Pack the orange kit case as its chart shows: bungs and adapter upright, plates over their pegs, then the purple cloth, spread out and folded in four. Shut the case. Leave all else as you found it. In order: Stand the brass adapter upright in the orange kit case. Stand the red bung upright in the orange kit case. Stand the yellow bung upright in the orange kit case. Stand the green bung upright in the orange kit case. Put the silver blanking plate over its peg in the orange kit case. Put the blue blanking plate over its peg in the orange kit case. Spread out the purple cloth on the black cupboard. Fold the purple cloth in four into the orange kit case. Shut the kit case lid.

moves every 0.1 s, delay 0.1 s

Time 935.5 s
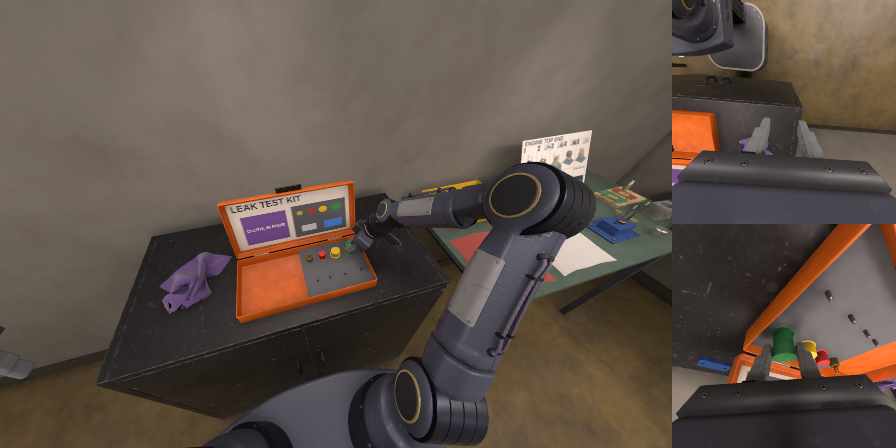C545 R512650374456587525452501412034e567548308 L378599268500600500404500472039e421543203

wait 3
R501500498
R501501498499499500500
R501502498
R501505498
R501507498
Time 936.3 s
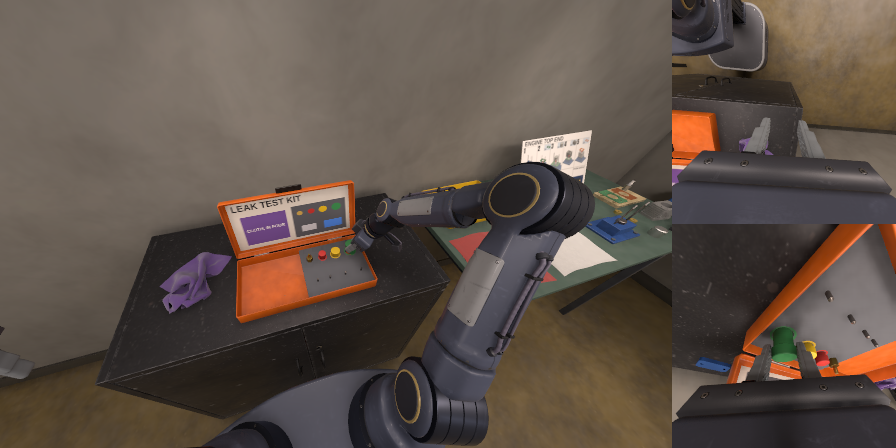C545 R512650374456587524452500412034e567549308 L378599268500600500404500472039e421543203

R501509498
R501499499500500500500
R503498498
R502499498
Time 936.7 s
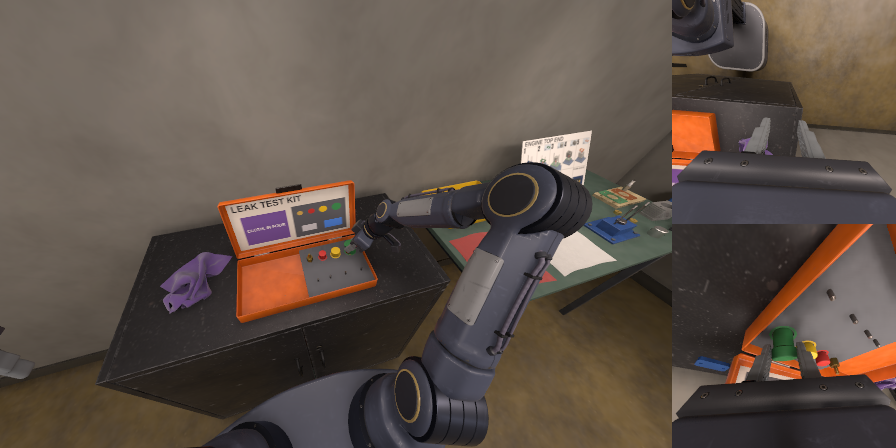C545 R512650375455586524452500412034e568549309 L378599268500600500404500472039e421543203

hold
hold
hold
R500498498500500502500
R500496499501500504500
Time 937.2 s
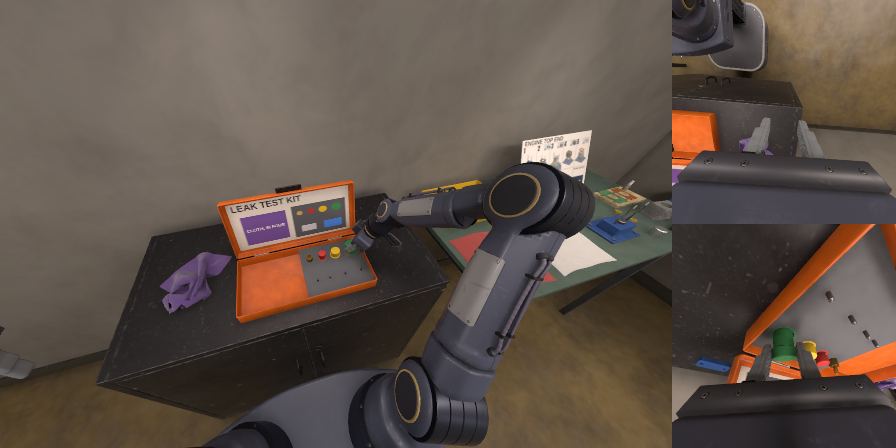C545 R512650374456586524452500412034e567549308 L378598268500600500404500472039e421543203

R500495499503500506500
R500496500504500507500
R500498499504500507500
R500499499504500507500
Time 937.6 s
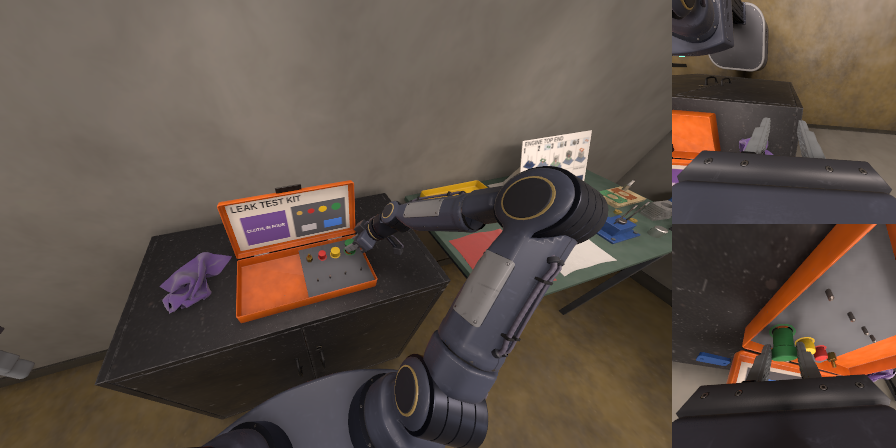C545 R512649374449581527452500412034e572550308 L378598268500600500404500472039e421543203

R500499499504500508500
R500499499504500508500
R501500500504500507500
R501499500504500506500
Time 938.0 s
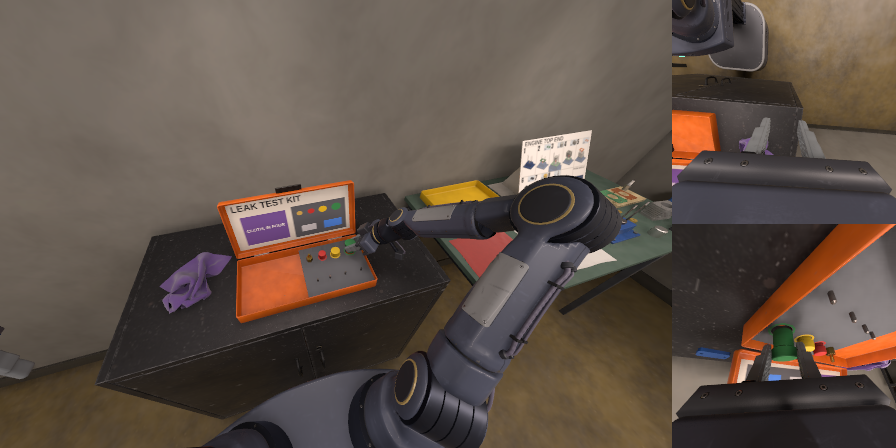C545 R512649374440574532453499412034e579554307 L378598268500600500404500472039e421543203

R500499499502500504500
R500499498501500502500
R500499499
hold
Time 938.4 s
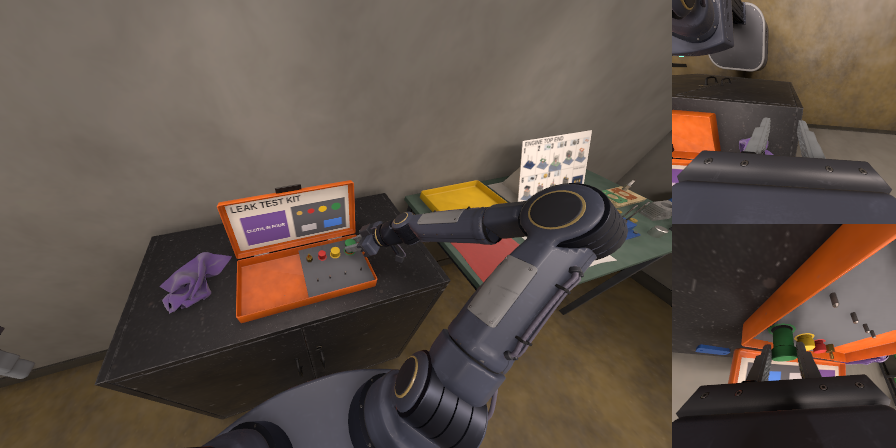C545 R512649374437570534453500412034e584557307 L378598268500600500404500472039e421543203

hold
R500500500
R499501501501500500500
R500503500
R500504499
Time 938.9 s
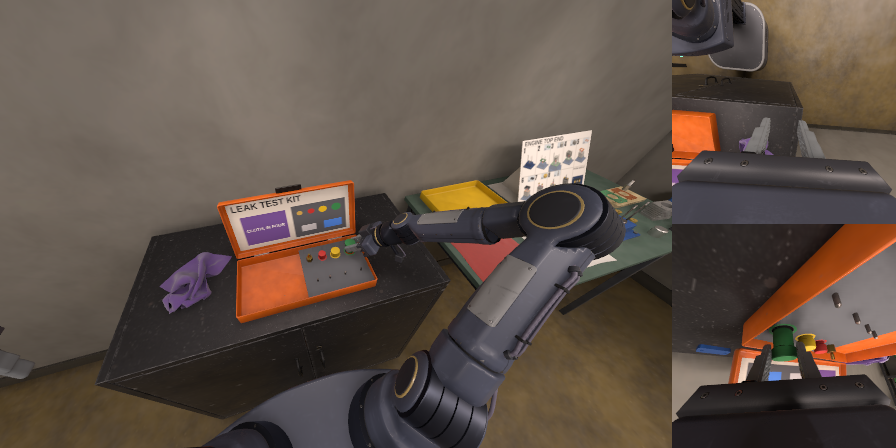C545 R511649375437570534453500412034e584557308 L378598268500600500404500472039e421543203

R500505499
R500505499
R501505499
R500505499
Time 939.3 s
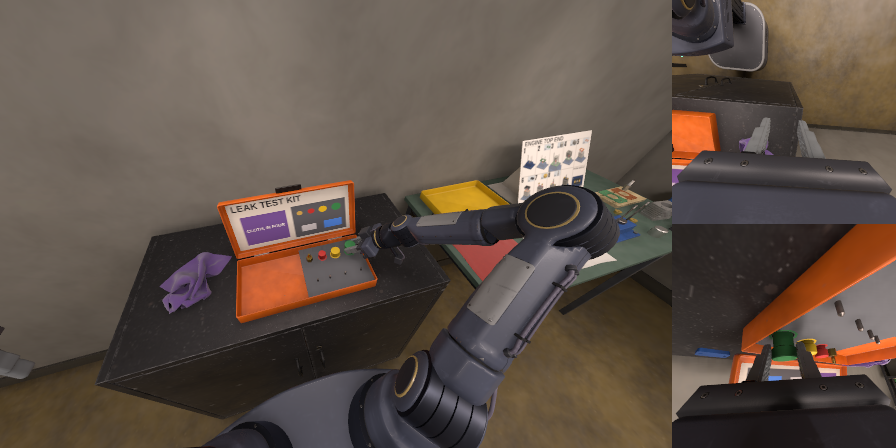C545 R512652375437570534453500412034e585559309 L378598268500600500404500472039e421543203

R500505499
R500505499
R501505499
R501505499
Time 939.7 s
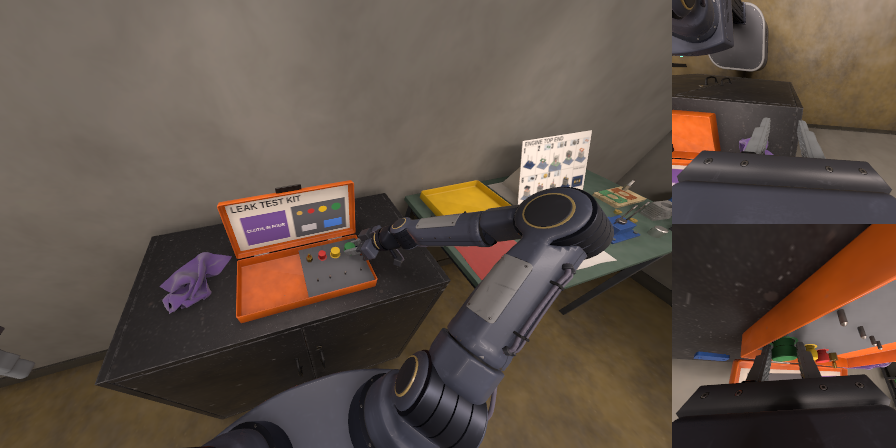C545 R511654375437570534453500412034e586561311 L378598268500600500404500472039e421543203

hold
hold
R500499499
hold
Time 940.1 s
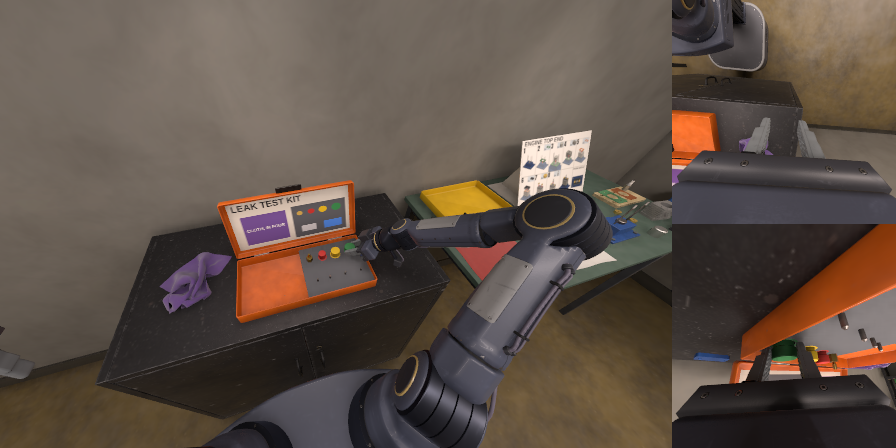C545 R512655375437570534453500412034e587562311 L378599268500600500404500472039e421543203

hold
hold
hold
hold
R501499499500500500510
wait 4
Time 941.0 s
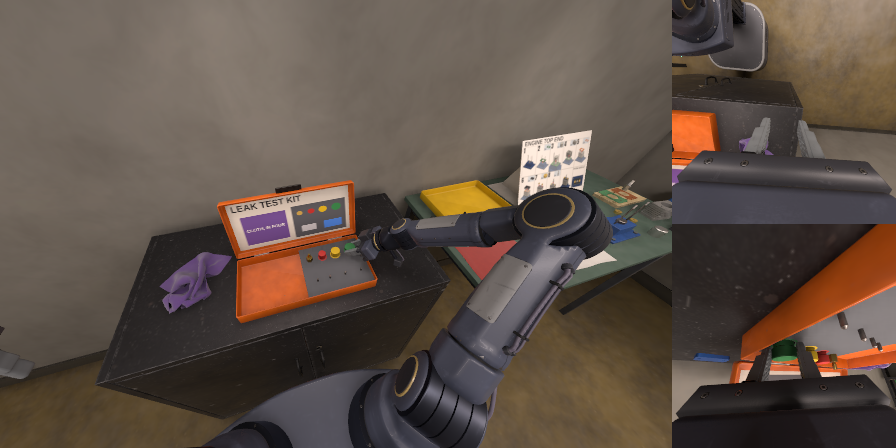C545 R512655375437570534453500412034e586561311 L378598268500600500404500472039e421543203

hold
R500500499
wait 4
R503489498
R506479496500501500506
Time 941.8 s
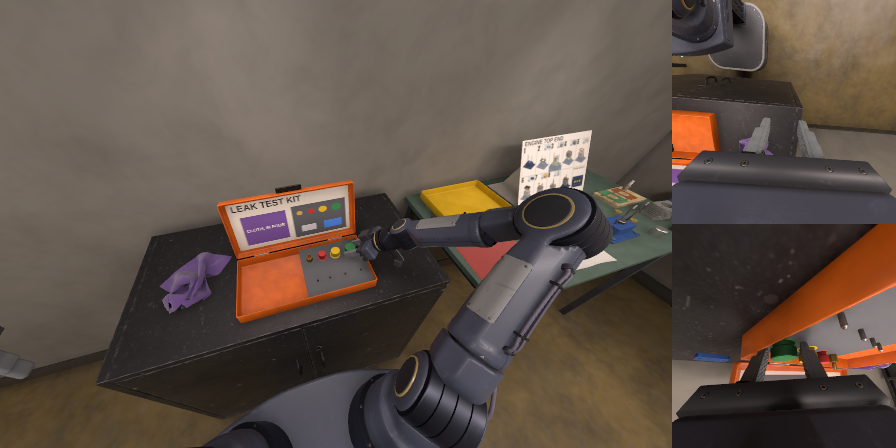C545 R512655375437570534453500412044e587561311 L378598268500600500404500472039e421543203

R501471497499503499500
R492469500497506498517
R480464505495510496500e464470485
R472459509494513495521e459471486
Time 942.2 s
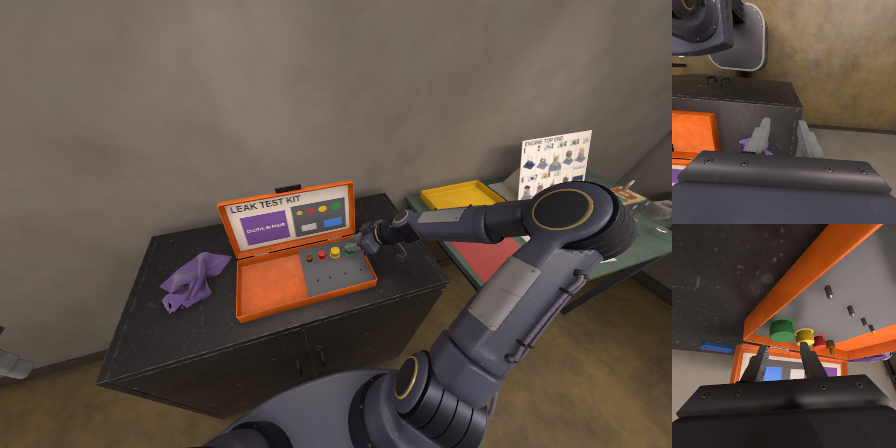C545 R511645374440571535449499414051e581553304 L378598268500600500404500472039e421543203

R469458509493515494500e462477488
R469458509493516494511
R471459509494516495500
R469457509493515495511
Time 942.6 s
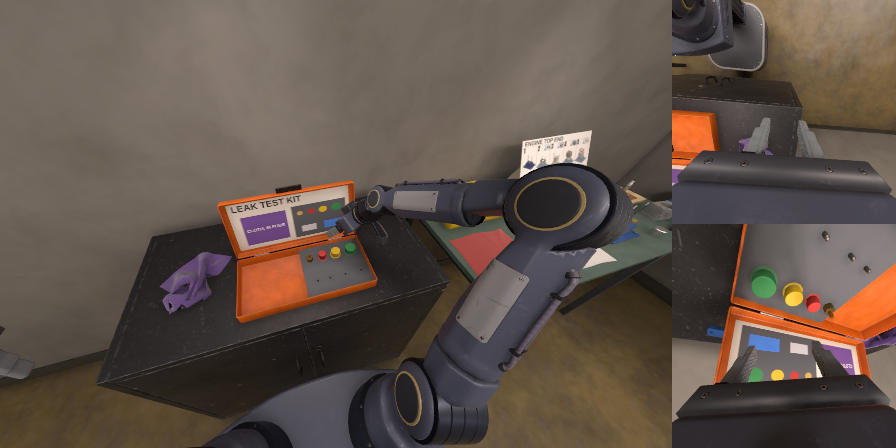C545 R500628378453579539433497426083e566543299 L378599268500600500404500472039e421543203

R468456509493516495500
R467457509493516494509
R467458509493516494500
R466462509493515494500
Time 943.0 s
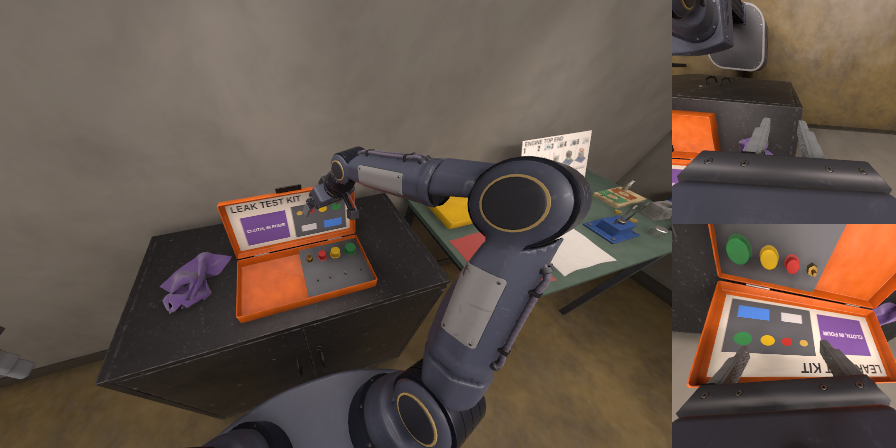C545 R487610382469586540418496443104e552540300 L378599268500600500404500472039e421543203

R462464510493515495500
R461470511493515495500
R466481510495512496500
R473494509496509496500
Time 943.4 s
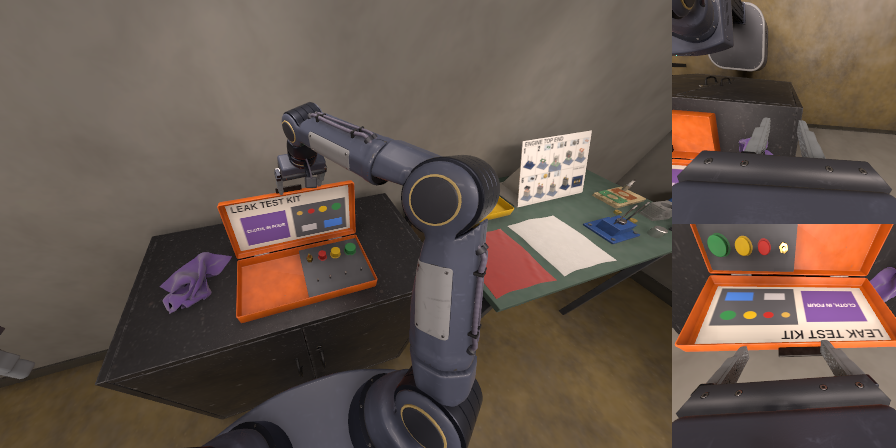C545 R471596387484592536407498463104e533544307 L378599268500600500404500472039e421543203

R485509509498505498500
R493520509499502500490
R500522508
R500517506
